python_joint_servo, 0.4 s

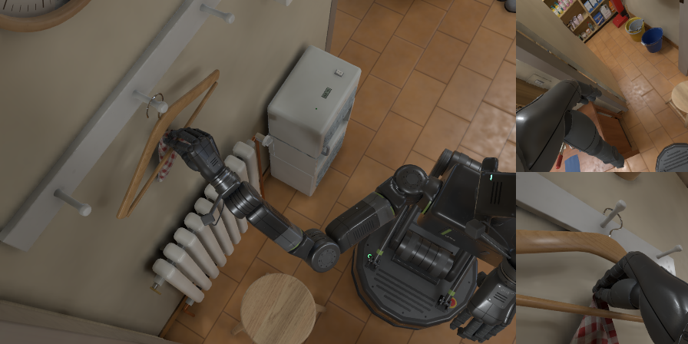R joints 98 21 38 74 76 26 -137, 374 -764 1371, 0 -99 -16, -29 -16 94, 0, tips 12 47 124, 21 50 126, 3 50 127, -12 47 121, -28 49 109. L joints 169 -8 -103 29 126 -115 41, 360 -27 1393, -9 0 -100, -100 0 9, 96, tips 15 12 123, 21 -106 124, 4 -106 125, -13 -107 122, -28 -104 102. Torso joints 192. Camera 661 -285 2447, -28 -22 -93, -52 85 -5
right.servo_j([1.711, 0.366, 0.662, 1.291, 1.324, 0.462, -2.388])
right.gripper.move(0.000)
right.move_thumb(0.012, 0.047, 0.124)
right.move_index(0.021, 0.050, 0.126)
right.move_middle(0.003, 0.050, 0.127)
right.move_ring(-0.012, 0.047, 0.121)
right.move_little(-0.028, 0.049, 0.109)
left.servo_j([2.957, -0.148, -1.791, 0.500, 2.192, -2.003, 0.714])
left.gripper.move(0.096)
left.move_thumb(0.015, 0.012, 0.123)
left.move_index(0.021, -0.106, 0.124)
left.move_middle(0.004, -0.106, 0.125)
left.move_ring(-0.013, -0.107, 0.122)
left.move_little(-0.028, -0.104, 0.102)
torso.move(0.192)

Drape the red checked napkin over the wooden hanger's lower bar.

right.servo_j([1.739, 0.412, 0.661, 1.229, 1.347, 0.445, -2.409])
right.move_thumb(0.019, 0.075, 0.110)
right.move_index(0.019, 0.033, 0.117)
right.move_middle(0.005, 0.039, 0.121)
right.move_little(-0.028, 0.050, 0.109)
left.servo_j([2.957, -0.147, -1.791, 0.503, 2.193, -2.002, 0.716])
